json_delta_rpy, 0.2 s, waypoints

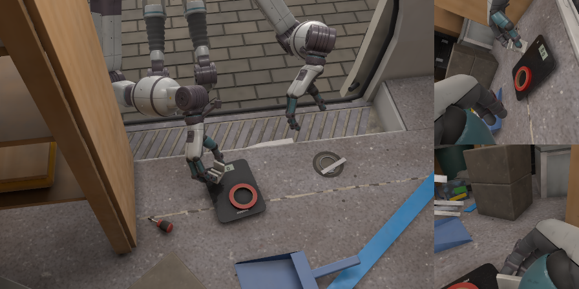R 796 66 685, 38 49 -78, 79 -62 0, 47, tips 21 22 153, 30 89 154, 6 90 154. L 683 397 781, 50 28 -82, -50 87 0, 109, tips 21 7 153, 30 -123 155, 6 -123 154. Camera 1550 -24 1965, -55 7 -83, 13 99 0

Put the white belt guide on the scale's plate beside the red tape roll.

{"right": {"position": {"x": 7.6, "y": 4.2, "z": -9.0}, "grip": 0.27, "thumb": {"thumb_x": 0.6, "thumb_y": 15.1, "thumb_z": -2.0}, "index": {"index_x": -0.2, "index_y": -9.8, "index_z": -1.8}, "middle": {"middle_x": 0.0, "middle_y": -5.1, "middle_z": -1.2}}, "left": {"position": {"x": -0.2, "y": -0.1, "z": 0.0}, "thumb": {"thumb_x": 0.0, "thumb_y": 0.1, "thumb_z": 0.0}, "index": {"index_x": -0.1, "index_y": 0.1, "index_z": 0.0}, "middle": {"middle_x": 0.1, "middle_y": -0.6, "middle_z": -0.2}}}
